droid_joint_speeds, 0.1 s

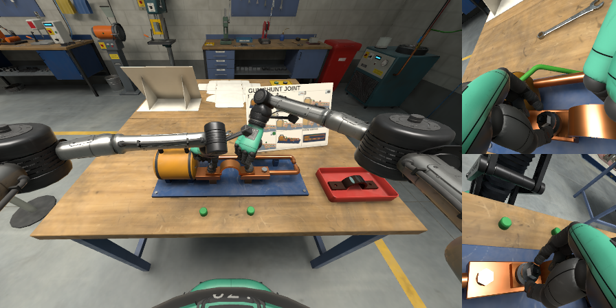R joints 84 19 -91 57 120 -97 -113, 481 -68 104, 0 2 -100, -87 49 1, 14, tips 15 26 125, 15 67 126, 6 43 74, -10 40 66, -21 39 59. L joints 83 31 -94 109 44 -95 109, 479 72 103, 1 -1 -100, -87 -50 0, 13, tips 15 -27 125, 15 -67 125, 6 -43 73, -10 -41 65, -22 -39 60. Torso joints 334. Base. Head 0 42. Camera 104 0 522, 71 0 -70, 0 -100 0

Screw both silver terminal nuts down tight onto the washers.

[0.00, -0.03, 0.01, -0.06, 0.00, -0.05, -0.04, 0.86, 0.000, 0.000, 0.000, 0.000, 0.000, 0.000, 0.000, 0.000, 0.000, 0.000, 0.000, 0.000, 0.000, 0.000, 0.000, 0.00, -0.01, 0.00, -0.01, 0.00, 0.00, -0.01, 0.87, 0.000, 0.000, 0.000, 0.000, 0.000, 0.000, 0.000, 0.000, 0.000, 0.000, 0.000, 0.000, 0.000, 0.000, 0.000, 0.000, 0.000, 0.000, 0.00, 0.00, 0.00]
